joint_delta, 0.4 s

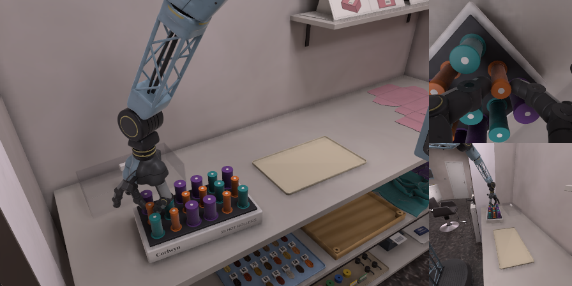R joints -40 74 -6 74 13 28 -8, 704 471 120, 6 5 -100, 82 57 8, 21, tips 0 -23 176, 30 94 176, 0 21 178, -30 95 176. Torso joints 874. Camera -17 663 750, 74 -43 -52, -53 -85 -5

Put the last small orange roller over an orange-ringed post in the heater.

R500493500505499502501508t500494500i500502499m500506500r500502499
